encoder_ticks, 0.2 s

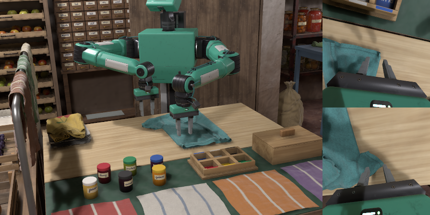R joints 97 20 -101 94 -84 81 -137, 581 -20 859, 0 0 -100, 50 -86 0, 40. L joints 90 19 -93 49 91 -88 60, 789 188 854, 0 1 -100, 50 -87 -1, 40. Torso joints 519. Base. Camera 2245 399 1462, -93 -20 -32, -19 98 -4
3154,2270,903,3114,1096,2973,486,40,3073,2259,993,2607,3089,1045,2736,40,519,0,0,2048

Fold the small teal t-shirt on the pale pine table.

3154,2270,903,3115,1095,2972,487,40,3073,2260,993,2609,3088,1045,2737,40,519,0,0,2048
